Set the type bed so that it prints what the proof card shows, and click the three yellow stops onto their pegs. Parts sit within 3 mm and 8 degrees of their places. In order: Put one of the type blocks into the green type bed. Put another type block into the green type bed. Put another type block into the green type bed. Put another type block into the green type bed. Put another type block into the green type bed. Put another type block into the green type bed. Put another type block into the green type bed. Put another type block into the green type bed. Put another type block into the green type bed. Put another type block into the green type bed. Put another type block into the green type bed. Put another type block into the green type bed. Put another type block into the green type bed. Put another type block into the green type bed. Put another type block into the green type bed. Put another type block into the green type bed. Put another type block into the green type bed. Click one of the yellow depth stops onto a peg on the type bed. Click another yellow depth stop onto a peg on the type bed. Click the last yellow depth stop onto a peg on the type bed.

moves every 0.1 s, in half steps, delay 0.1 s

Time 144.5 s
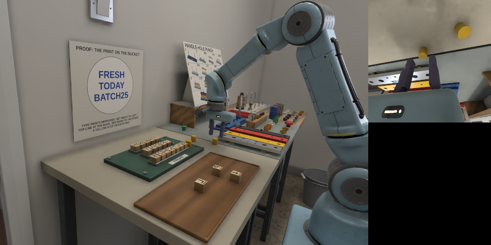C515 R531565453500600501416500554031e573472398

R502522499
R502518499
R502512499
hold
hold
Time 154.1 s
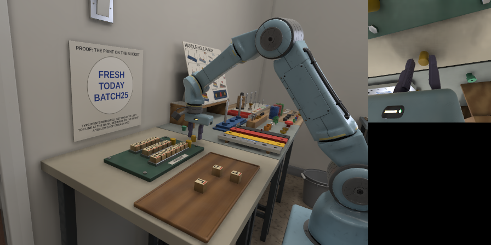C515 R511570457500600500416500554031e559480404

hold
hold
R500500500500500500487
hold
hold
hold
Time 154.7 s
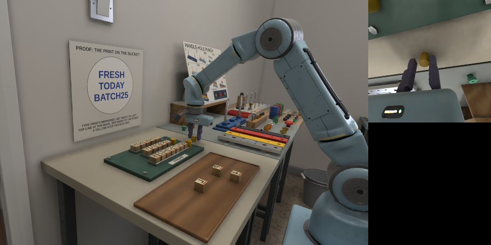C515 R511571457500600500416500554021e559480404

R500500500500500500497
hold
hold
R500490500500500500496
R500480500500500500509
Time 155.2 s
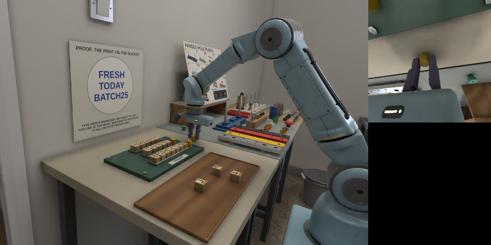C515 R511571457500600500416500554019e559480404

R497468500
R492458496
R474448487
R454446475
R437464467
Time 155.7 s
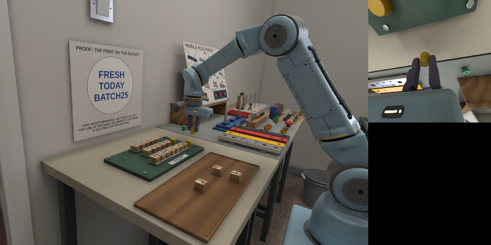C515 R508561455500600500416500554019e561479402

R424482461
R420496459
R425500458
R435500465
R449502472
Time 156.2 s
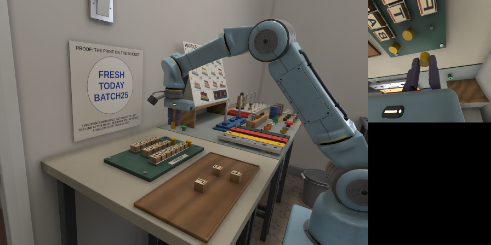C515 R489556445500600500416500555019e552483398

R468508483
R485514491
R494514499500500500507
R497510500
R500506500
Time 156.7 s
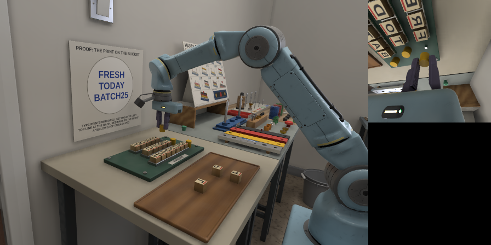C515 R481558441500600500416500554020e547487398

hold
R501502502
hold
hold
hold
R500512500
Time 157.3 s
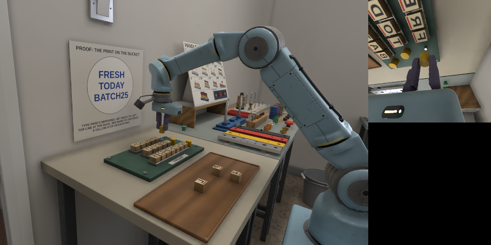C515 R481559441500600500416500554019e546487398

R500524500
R500526500
R500520500
R500516500
R500512500
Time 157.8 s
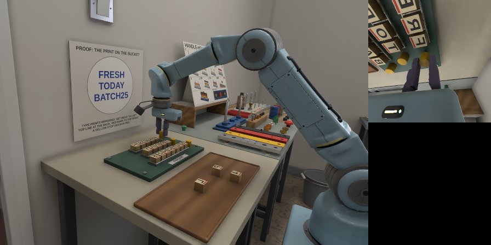C515 R481564441500600500416500554019e545488398

R500510500
R500510500
R500508500
hold
hold
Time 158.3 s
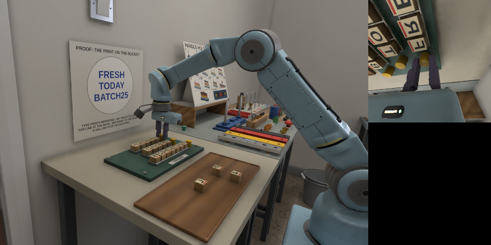C515 R481567441500600500416500554019e545489398

hold
R500504500500500500490
R500508500
R500508500
R500510500
R500514500
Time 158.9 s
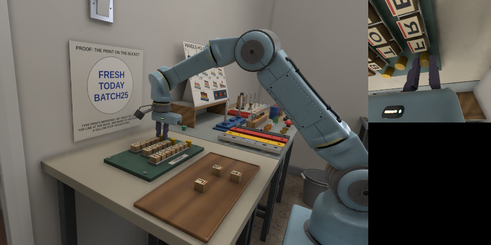C515 R481567441500600500416500554018e544489398

R500518500
R500520500
hold
R501514502
R501508502
R501500502
R500494500
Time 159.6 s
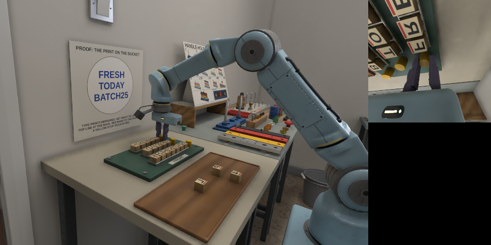C515 R481568441500600500416500554018e545489398

R500492500
hold
hold
R501492502500500500513
hold
hold
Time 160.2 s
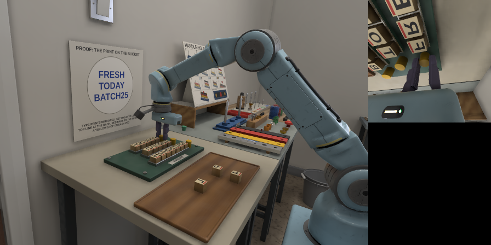C515 R481567441499600500416499554022e545489398

hold
R500498500
R497496500
R497486500
R498472501
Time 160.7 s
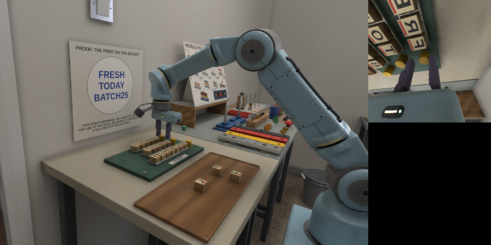C515 R481566441500600500416500554031e545489398

R502452496
R506436485
R510434474
R512446467
R512456461
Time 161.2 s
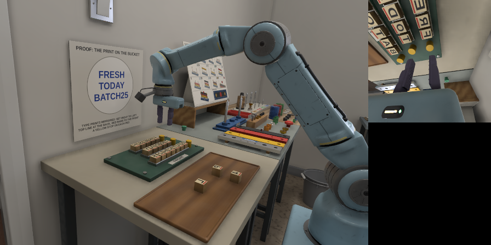C515 R482551438499600500416500554031e549484395

R514460460
R516460456
R519460448
R522460441
R523462440
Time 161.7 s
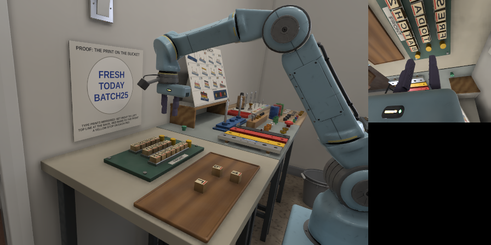C515 R486541427500600500416500554031e557477388

R522466441
R520468442
R520472442
R521474444
R520474442
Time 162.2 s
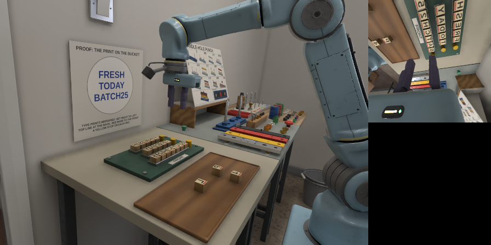C515 R493532409500600500416500554031e567471380

R520476442
R518480452
R512488470
R503496487
R500498497
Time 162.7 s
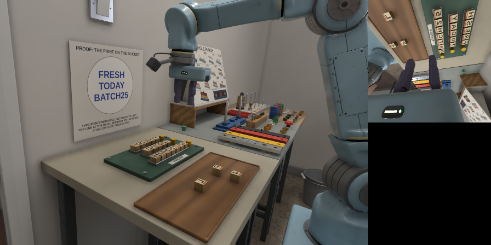C515 R497527398499600500416500554031e575467376

hold
hold
hold
hold
hold
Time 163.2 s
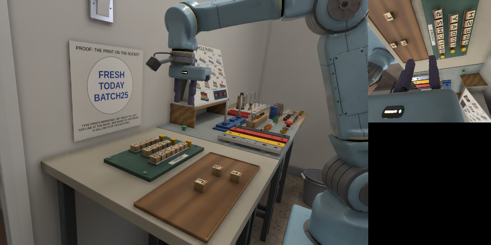C515 R497526397500600500416500554031e575467376

hold
hold
hold
hold
hold
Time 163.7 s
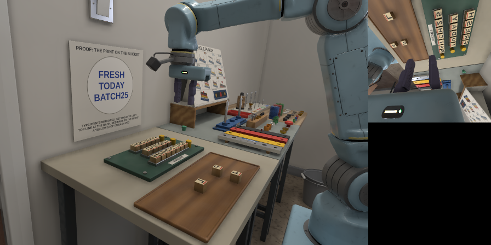C515 R497526397500600500416500554031e575467376

done
